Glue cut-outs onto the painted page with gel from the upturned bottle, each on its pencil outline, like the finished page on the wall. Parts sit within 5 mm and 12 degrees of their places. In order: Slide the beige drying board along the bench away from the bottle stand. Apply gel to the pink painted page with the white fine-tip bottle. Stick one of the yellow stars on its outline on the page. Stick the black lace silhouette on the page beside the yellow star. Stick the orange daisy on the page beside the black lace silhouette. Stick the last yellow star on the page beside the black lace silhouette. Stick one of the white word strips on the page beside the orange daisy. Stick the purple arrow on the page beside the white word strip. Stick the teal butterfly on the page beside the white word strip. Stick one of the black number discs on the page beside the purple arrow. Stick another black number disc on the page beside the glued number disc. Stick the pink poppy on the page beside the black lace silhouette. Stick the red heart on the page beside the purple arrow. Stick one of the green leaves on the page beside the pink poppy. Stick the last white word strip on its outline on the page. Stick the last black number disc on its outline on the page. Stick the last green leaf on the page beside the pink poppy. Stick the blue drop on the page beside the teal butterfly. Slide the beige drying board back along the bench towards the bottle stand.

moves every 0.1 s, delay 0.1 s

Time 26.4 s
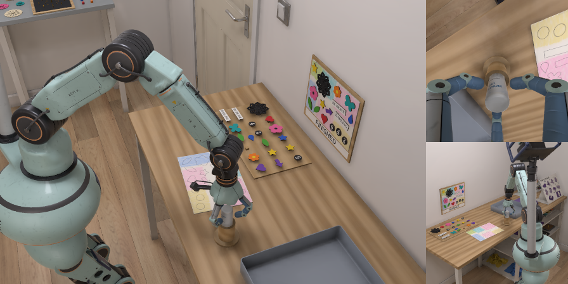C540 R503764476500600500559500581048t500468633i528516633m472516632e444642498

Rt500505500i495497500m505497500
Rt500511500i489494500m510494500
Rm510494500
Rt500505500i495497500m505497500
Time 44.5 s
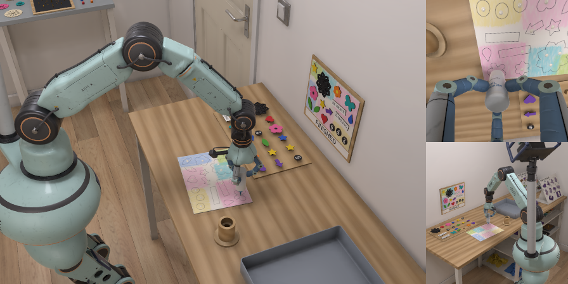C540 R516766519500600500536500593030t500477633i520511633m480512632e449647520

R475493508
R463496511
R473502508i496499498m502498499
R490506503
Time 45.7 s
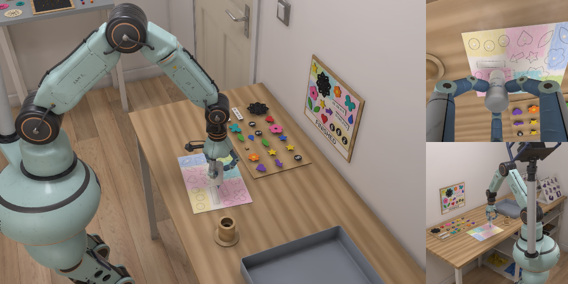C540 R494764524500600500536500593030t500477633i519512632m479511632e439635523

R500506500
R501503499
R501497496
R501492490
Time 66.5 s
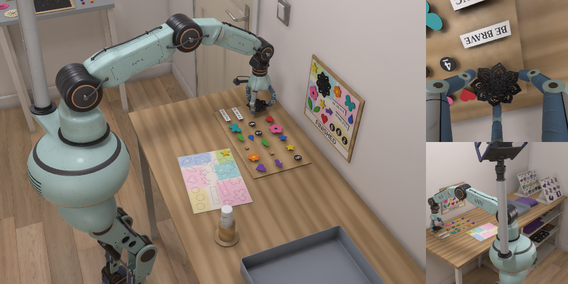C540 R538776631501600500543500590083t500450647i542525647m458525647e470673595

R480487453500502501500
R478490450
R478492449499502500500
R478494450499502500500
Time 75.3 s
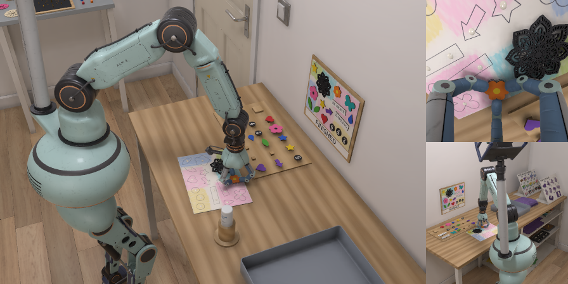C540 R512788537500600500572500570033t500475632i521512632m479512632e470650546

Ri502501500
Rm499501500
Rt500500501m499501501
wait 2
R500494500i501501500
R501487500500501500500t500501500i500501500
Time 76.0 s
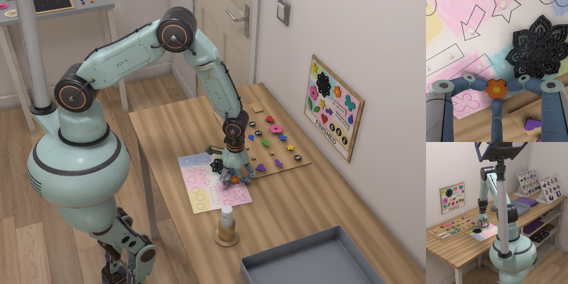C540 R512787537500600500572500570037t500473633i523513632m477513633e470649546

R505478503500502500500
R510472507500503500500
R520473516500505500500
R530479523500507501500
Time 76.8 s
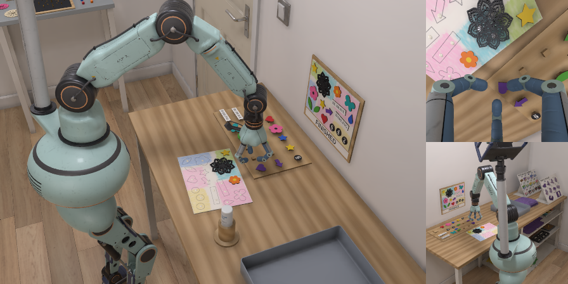C540 R531772551500600499583501556037t500474633i523514632m477513633e471650555

R539503530501510500500
R540504529500510500500
R539506529500509499500
R538507529501508499500
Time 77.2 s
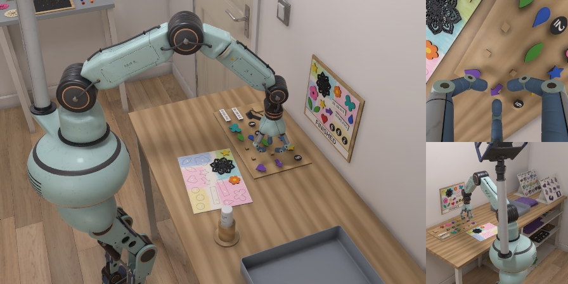C540 R549773563499600499590501543036t500474633i523514632m477513633e478665561

R536510527501507499500
R532512523500506499500
R523514517
R514514510
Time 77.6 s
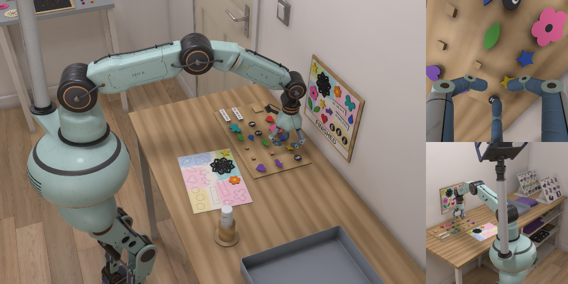C540 R563778574499600499594501534036t500474633i523514632m477513633e483687565

R507509505
hold
hold
hold
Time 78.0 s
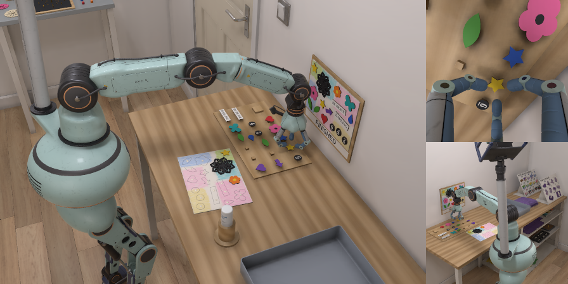C540 R566781576500600500594500534036t500474633i523514632m477513633e484692565

R501504500
R501509499
R501511499
R501508500
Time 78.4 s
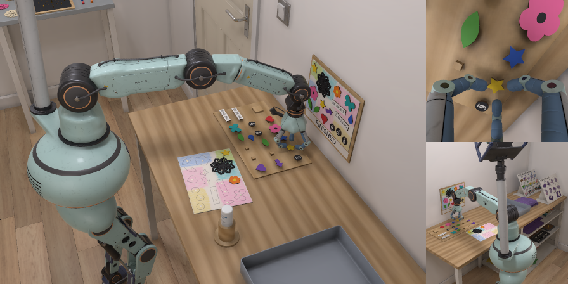C540 R566784575500600500594500534036t500474633i523514632m477513633e484695565

R500505500
hold
hold
hold
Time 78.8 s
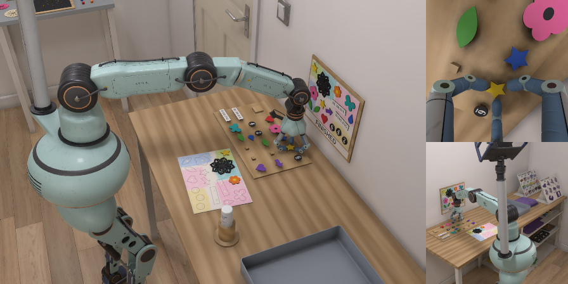C540 R566785575500600500594500534036t500474633i523514632m477513633e484696565

Rt500512500i490494500m510494500
hold
Rt500504500i495497500m505497500
Rt500499498i499499498m502499497
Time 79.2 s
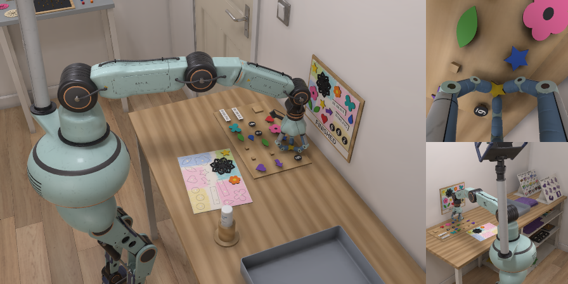C540 R566785575500600500594500534022t500482634i517510633m483510634e484696565

Rt500500497i498498497m503498496
Rt500500498i500499498m501499498
Rt500503499i499499499m501498499
Ri499499500m501498500
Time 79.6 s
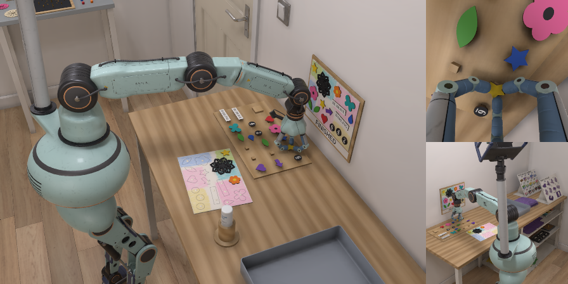C540 R566785575500600500594500534022t500480632i516510631m484510631e484696565

hold
hold
hold
R500495500
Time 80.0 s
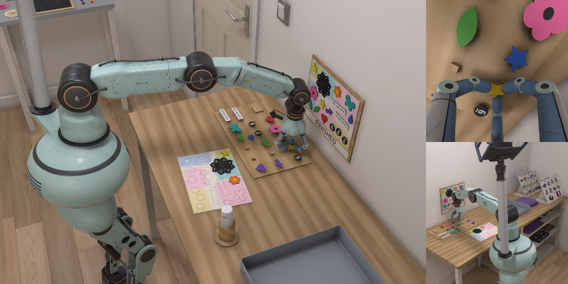C540 R566785575500600500594500534022t500481632i516510632m484510632e484696565

R499489500
R490483496
R477482491500501500500
R465484487500503500500
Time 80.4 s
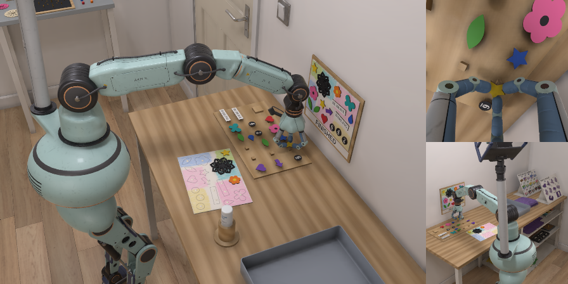C540 R561779574500600500594500533022t500481632i516510632m484510632e482681565

R456490484500505501500
R452495482500506501500i499497499m501497499
R452498482500506501500m501496499
R451499482500506501500t500503498
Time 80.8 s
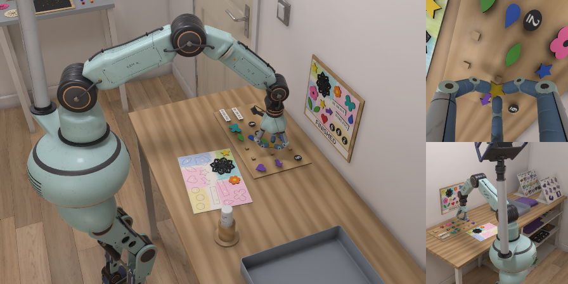C540 R542776567501600500597499526022t500481632i516509632m484509632e475658562

R451500482500507501500
R451501482500507501500
R452502482500507501500
R453502482499506501500
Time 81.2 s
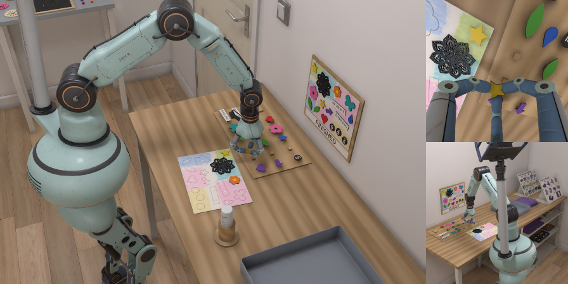C540 R523776560501600501599499517022t500480632i516509632m484509632e469648560

R452503482499506501500i500497499m501498499
R453504482500506501500i500498499
R453505482500505501500t500503499
R456507483500504501500i500498500
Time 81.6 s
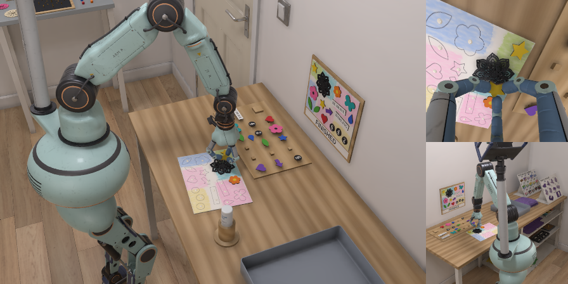C540 R502778553501600500600499508022t500480632i516509632m484509632e462639557

R460510485500503501500
R471513489
R482514493
R492509497
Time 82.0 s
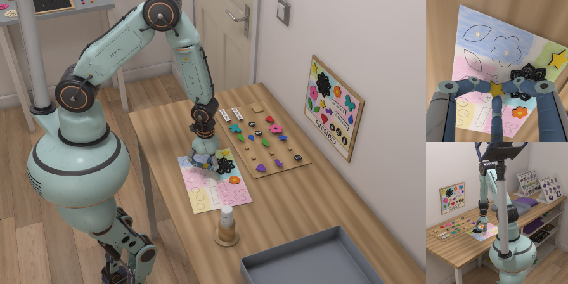C540 R486783547500600500600500505022t500480633i516509632m484509632e461638553

R498503499499501500500
hold
hold
R500505500
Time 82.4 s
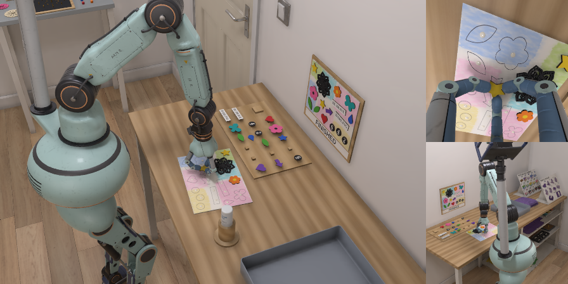C540 R486784547500600500600500504022t500480633i516509632m484509632e462638553

R500509500
R501509500
R501506500t500502499m500499500
R500504500t500501500i500499500
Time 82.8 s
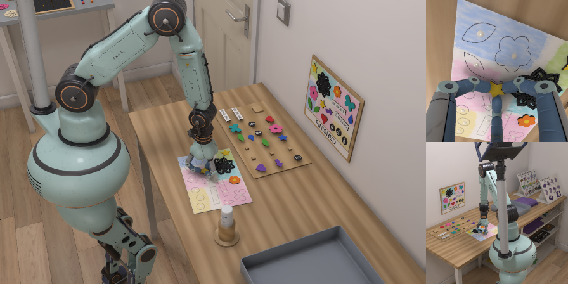C540 R486788547500600500600500504022t500480633i516509632m484509632e464641553

Rt500499500i501501500m499501500
Rt500497500i503502500m497502500
Rt500496500
Rt500497500i503502500m497502500
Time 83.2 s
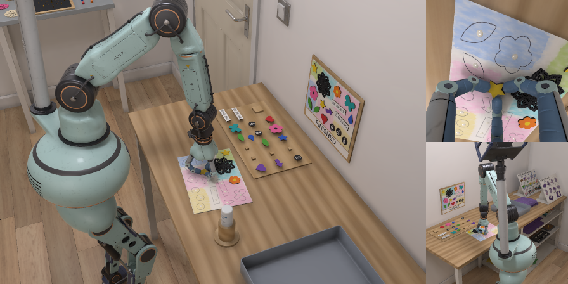C540 R486788547500600500600500504027t500478633i518510632m482510632e464642553

Rt500499500
hold
hold
Rm499500500
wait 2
R500494500
R500488502t500498499i502501500m498501500
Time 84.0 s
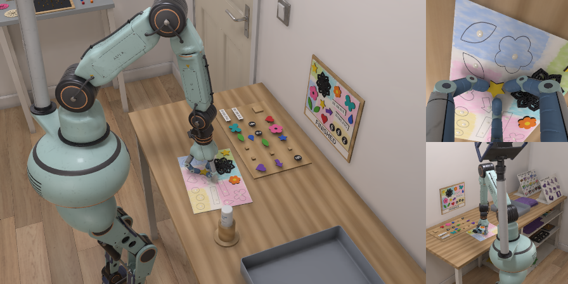C540 R486788547500600500600500504031t500477633i520511632m480511632e464641553

R504483513500498500500
R509481527500495500500t500499500m499501500
R513484540500491500500
R516488548501488500500
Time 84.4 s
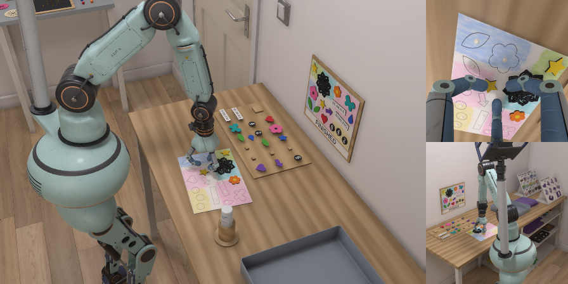C540 R489780555500600499600500509034t500475632i521512632m478512632e459636560

R517492552501486501500
R517494553500484500500
R517495553500483500500
R517496553501483500500
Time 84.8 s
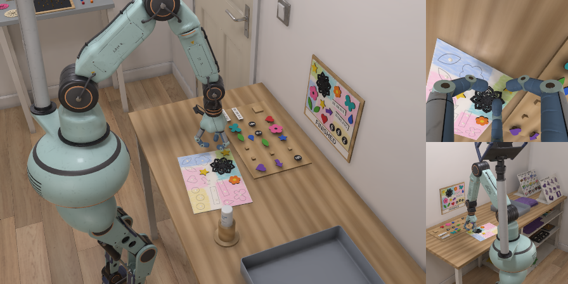C540 R496777577500600499595500531034t500475633i522512632m478513632e458637572

R517497552501482500500
R517498552501482500500
R516499552501483500500
R517499553501483500500
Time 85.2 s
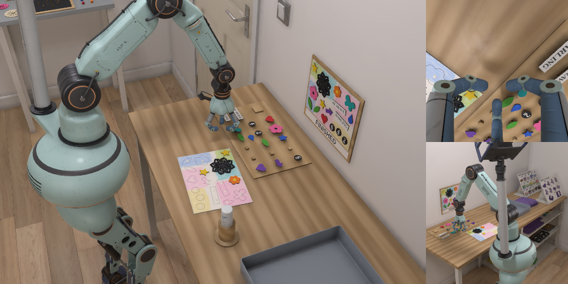C540 R504776600500600499584500555034t500475633i522512632m478513632e458643583

R517500552501484500500
R516502551501486500500
R516505549500488500500
R515507545500491499500
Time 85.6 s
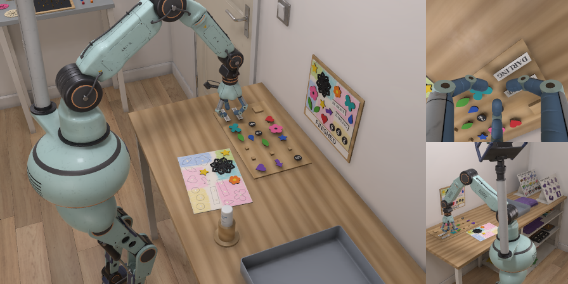C540 R512776622499600500569501572034t500475633i522512632m478513632e460653594

R511512534501495499500
R507514521
R503510510
hold
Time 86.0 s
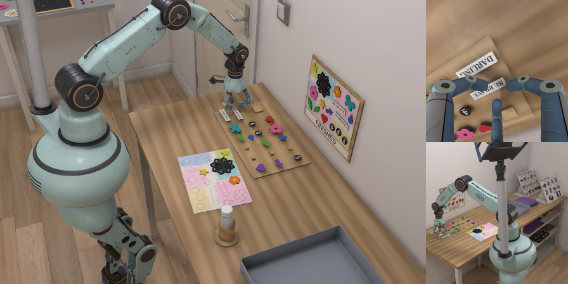C540 R516781635500600500564501577034t500475633i522512632m478513632e462661599

hold
hold
hold
hold
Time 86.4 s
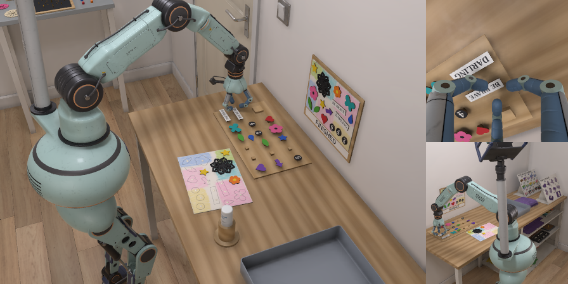C540 R516781635500600500565500576034t500475633i522512632m478513632e462661599

R500504499
R500508498500499500500
R500510499
R500508500
R500505500
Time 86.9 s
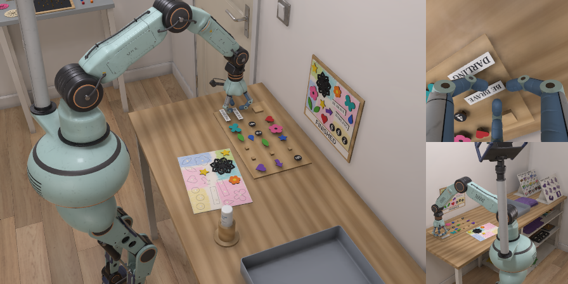C540 R516784635500600500564500577034t500475633i522512632m478513632e463663600

R500502500
hold
Rt500506500i495497500m505497500
Ri491495500m509495500
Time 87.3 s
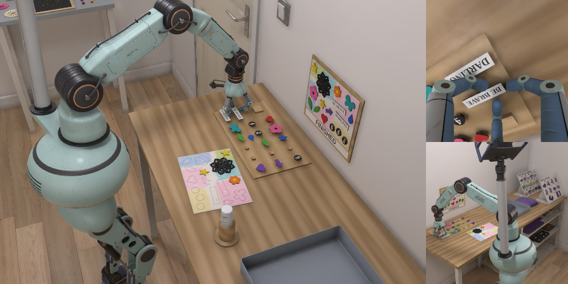C540 R516785635500600500564500577032t500476633i521512632m479512632e463664600

hold
Rt500503500i496498500m504497500
Rt500500499i500500499m501499499
Rt500502498i499499498m502497497
